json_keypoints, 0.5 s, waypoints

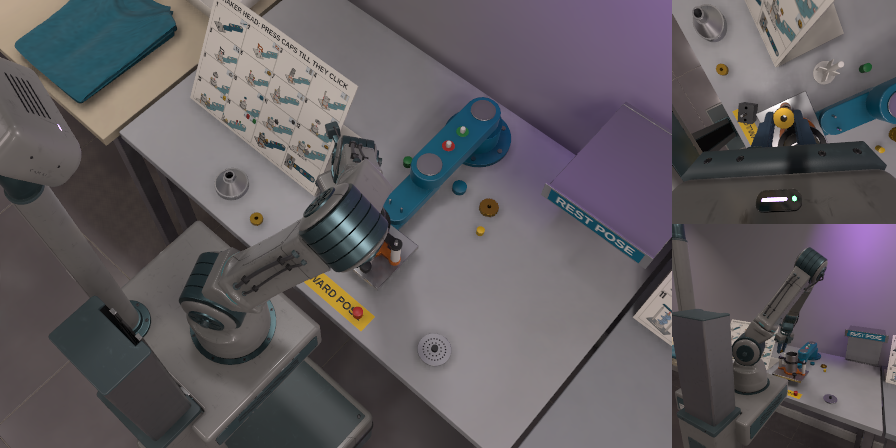R 403 34 172, 9 26 -96, 94 -34 0, 27. Base. Camera -160 -522 1555, 32 33 -89, 68 -73 -3
{"arm": {"points": [392.2, 2.9, 288.0, 380.7, 41.5, 172.5, 425.0, 25.5, 172.3]}, "base": [0.0, 0.0, 0.000]}

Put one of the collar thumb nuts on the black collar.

{"arm": {"points": [392.4, -1.5, 279.0, 393.4, 32.7, 163.5, 412.7, 25.7, 163.4]}, "base": [-0.2, 0.0, 0.000]}
